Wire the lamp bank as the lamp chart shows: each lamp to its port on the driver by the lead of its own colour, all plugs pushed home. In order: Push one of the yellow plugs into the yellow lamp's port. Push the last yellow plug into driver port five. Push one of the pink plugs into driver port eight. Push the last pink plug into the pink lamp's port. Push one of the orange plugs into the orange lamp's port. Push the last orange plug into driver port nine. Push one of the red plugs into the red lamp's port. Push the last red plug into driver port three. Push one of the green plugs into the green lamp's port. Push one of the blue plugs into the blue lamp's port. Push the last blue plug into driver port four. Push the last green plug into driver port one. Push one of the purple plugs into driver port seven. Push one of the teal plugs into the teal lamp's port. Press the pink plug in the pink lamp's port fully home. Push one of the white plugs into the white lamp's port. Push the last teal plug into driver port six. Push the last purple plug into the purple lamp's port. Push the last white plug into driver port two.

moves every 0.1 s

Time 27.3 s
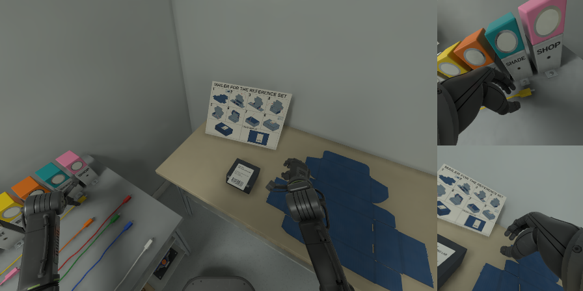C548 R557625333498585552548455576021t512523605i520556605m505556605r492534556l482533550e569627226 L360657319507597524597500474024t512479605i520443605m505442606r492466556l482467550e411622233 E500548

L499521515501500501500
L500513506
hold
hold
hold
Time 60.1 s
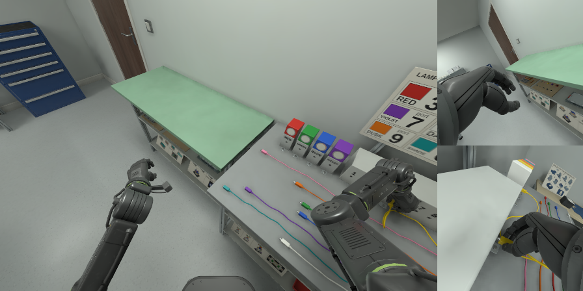C548 R660652315518597518571500430008t511529604i520549605m505550605r491536547l482535543e571609283 L440625333503585552548545424021t512477604i519443606m506444605r491466556l482468550e419625228 E500548

R502499503
Rt504519493m500492496
R501500502t505521491i497490496m500491495
Rt505524490i497488495m500489495
Rt505524489
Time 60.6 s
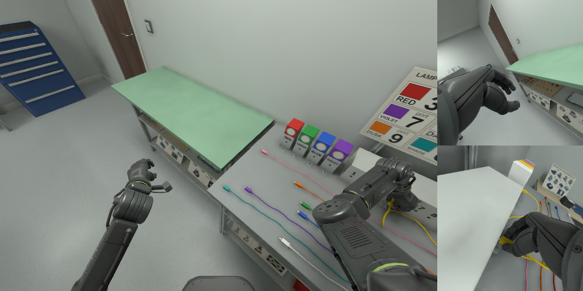C548 R661652316518597518571500430007t511529604i519549605m505550604r491536547l482535543e572609284 L440625333503585552548545424021t512477604i519443606m506444605r491466556l482468550e419625228 E500548

Ri498487495
hold
R501500501t507534481i497481491m499483491
R501500503t508539474i496478488m499480488
R501500505t509540474i496477488m499479488
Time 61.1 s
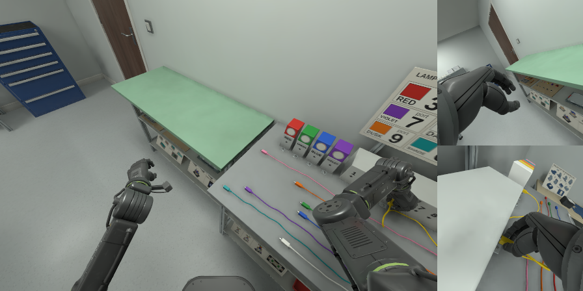C548 R661652317518597518571500429006t511530604i519549605m504550604r491536547l482535543e572609284 L440625333503585552548545424021t512477604i519443606m506444605r491466556l482468550e419625228 E500548

R502500506
R503501507
R504501507
R504501508e503493507
R503501509e501492508
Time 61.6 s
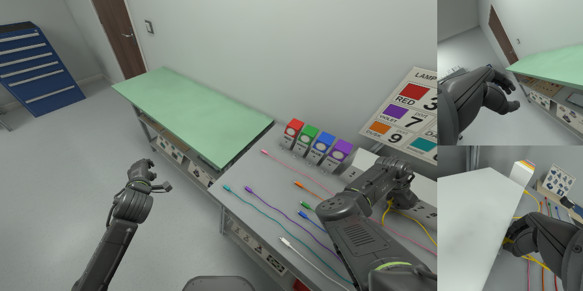C548 R662652319518597518571500429006t511531604i520549605m505550604r491536547l482535543e574607285 L440625334503585552548545424021t512477604i519443606m506444605r491466556l482468550e419625229 E500548

Re501493508
R501502506
R502502505
R503501504
hold
